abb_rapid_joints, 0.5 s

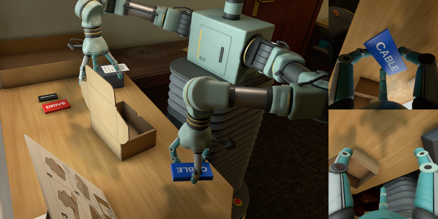R joints 105 45 -93 102 -108 108 9, 486 -205 990, -2 13 -99, -97 -24 -1, 142, tips 0 -82 147, 71 41 146, -71 41 146. L joints 107 55 -107 108 -113 102 78, 466 305 923, 0 0 -100, 52 85 0, 65, tips 0 46 147, 32 -20 146, -32 -20 146. Torso joints 301. Base. Camera 898 682 1482, -54 -64 -55, -79 61 6
T_ROB_R: MoveAbsJ [104.7,45.0,-92.8,101.9,-108.1,108.4,8.7], vmax, fine, tool0;
T_ROB_R: g_MoveTo 142.1;
T_ROB_R: Set_thumb [0.0,-81.9,146.9];
T_ROB_R: Set_index [71.4,40.8,146.4];
T_ROB_R: Set_middle [-70.6,40.8,146.4];
T_ROB_L: MoveAbsJ [107.2,55.3,-107.2,108.3,-113.5,101.5,78.0], vmax, fine, tool0;
T_ROB_L: g_MoveTo 64.8;
T_ROB_L: Set_thumb [0.0,46.1,146.7];
T_ROB_L: Set_index [31.8,-19.6,146.2];
T_ROB_L: Set_middle [-32.2,-19.6,146.1];
Set_torso [300.8];
Set_base [0.0,0.0,0.0];

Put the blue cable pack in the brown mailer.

T_ROB_R: Set_index [71.4,40.7,146.5];
T_ROB_R: Set_middle [-70.5,40.7,146.5];
T_ROB_L: MoveAbsJ [109.8,38.9,-102.5,107.0,-108.1,103.6,65.2], vmax, fine, tool0;
T_ROB_L: g_MoveTo 50.1;
T_ROB_L: Set_thumb [0.0,34.1,144.7];
T_ROB_L: Set_index [32.0,-12.8,145.4];
T_ROB_L: Set_middle [-31.2,-12.6,145.1];
Set_base [-0.1,-0.2,0.0];
